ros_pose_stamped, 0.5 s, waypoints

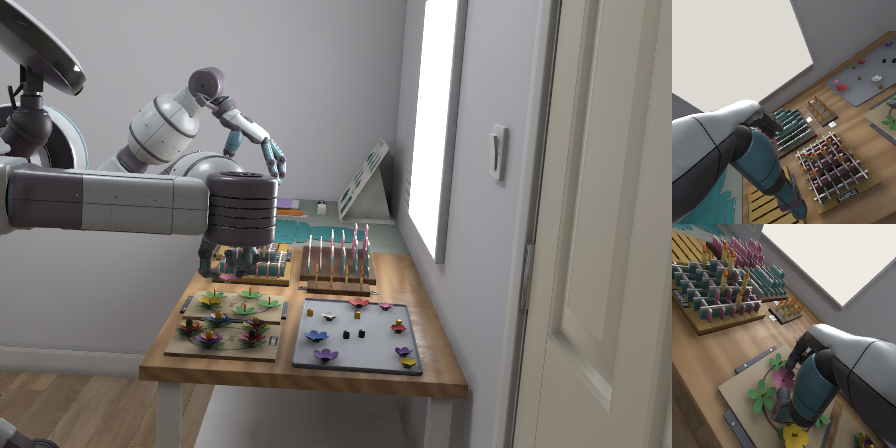R 502 306 56, 1 0 -100, 90 44 1, 19, tips 24 30 133, 25 85 135, 9 54 85. L 501 623 242, 0 0 -100, -100 0 0, 119, tips 21 14 152, 30 -130 154, 6 -130 154. Camera 742 -1548 538, -1 98 -18, 100 2 7
right_pose: {position: {x: 0.5021, y: 0.3061, z: 0.0562}, orientation: {x: 0.528, y: 0.849, z: 0.002, w: 0.004}}
right_gripper: {position: 0.0194}
right_thumb: {thumb_x: 0.0243, thumb_y: 0.0298, thumb_z: 0.1329}
right_index: {index_x: 0.0253, index_y: 0.0849, index_z: 0.1351}
right_middle: {middle_x: 0.0090, middle_y: 0.0541, middle_z: 0.0854}
left_pose: {position: {x: 0.5008, y: 0.6227, z: 0.2422}, orientation: {x: 0.707, y: -0.707, z: 0.000, w: 0.000}}
left_gripper: {position: 0.1190}
left_thumb: {thumb_x: 0.0214, thumb_y: 0.0135, thumb_z: 0.1519}
left_index: {index_x: 0.0299, index_y: -0.1296, index_z: 0.1536}
left_middle: {middle_x: 0.0058, middle_y: -0.1301, middle_z: 0.1545}

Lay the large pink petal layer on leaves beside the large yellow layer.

right_pose: {position: {x: 0.4748, y: 0.3090, z: 0.0463}, orientation: {x: 0.491, y: 0.871, z: -0.001, w: 0.001}}
right_gripper: {position: 0.0177}
right_thumb: {thumb_x: 0.0241, thumb_y: 0.0305, thumb_z: 0.1324}
right_index: {index_x: 0.0256, index_y: 0.0831, index_z: 0.1341}
right_middle: {middle_x: 0.0090, middle_y: 0.0541, middle_z: 0.0853}
left_pose: {position: {x: 0.5010, y: 0.6227, z: 0.2420}, orientation: {x: 0.707, y: -0.707, z: 0.000, w: 0.000}}
